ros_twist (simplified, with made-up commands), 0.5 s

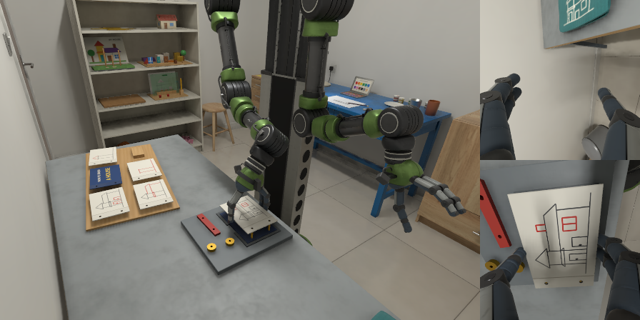R 406 234 59, 2 -1 -100, -97 22 -2, 105, tips 0 -61 146, 12 61 147, -12 61 147. L 269 663 198, 33 74 -58, -24 -53 -81, 120, tips 0 69 146, 12 -68 147, -12 -68 147. Base. Camera 958 701 611, -66 -60 -46, -68 73 2

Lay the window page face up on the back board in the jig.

right_twist: {linear: {x: -0.004, y: 0.003, z: -0.004}, angular: {x: 0.00, y: 0.00, z: 0.00}}
right_gripper: {position: 0.090}
right_thumb: {thumb_x: 0.000, thumb_y: 0.000, thumb_z: 0.000}
right_index: {index_x: 0.000, index_y: 0.000, index_z: 0.000}
right_middle: {middle_x: 0.000, middle_y: 0.000, middle_z: 0.000}
left_twist: {linear: {x: 0.000, y: 0.000, z: 0.000}, angular: {x: 0.00, y: 0.00, z: 0.00}}
left_gripper: {position: 0.120}
left_thumb: {thumb_x: 0.000, thumb_y: 0.000, thumb_z: 0.000}
left_index: {index_x: 0.000, index_y: 0.000, index_z: 0.000}
left_middle: {middle_x: 0.000, middle_y: 0.000, middle_z: 0.000}
cmd_vel: {linear: {x: 0.000, y: 0.000}, angular: {z: 0.000}}
